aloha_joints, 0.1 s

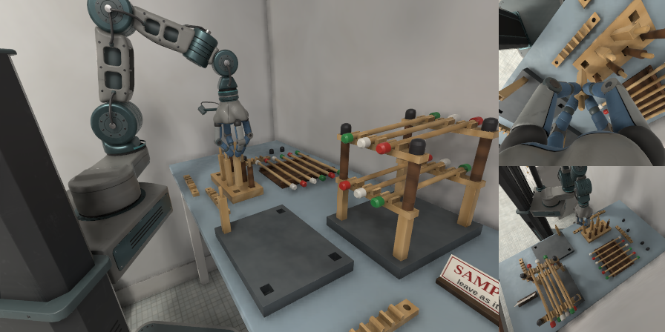R joints -14 82 5 120 0 54 -13, 338 -252 182, 0 0 -100, 57 -82 0, 13, tips 0 -15 156, 15 0 157, 0 17 156, -18 0 157. Torso joints 591. Base. Camera -411 -435 431, 91 17 -37, 15 -98 -10
[-0.243, 1.432, 0.094, 2.096, 0.002, 0.949, -0.230, 0.08, 0.000, -0.015, 0.156, 0.015, 0.000, 0.157, 0.000, 0.017, 0.156, -0.018, 0.000, 0.157, 0.591, 0.000, 0.000, 0.000]

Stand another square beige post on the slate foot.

[-0.150, 1.449, 0.114, 2.041, 0.003, 0.988, -0.340, 0.00, 0.000, 0.005, 0.144, -0.016, 0.000, 0.135, 0.000, -0.013, 0.136, 0.014, 0.000, 0.136, 0.591, 0.000, 0.000, 0.000]
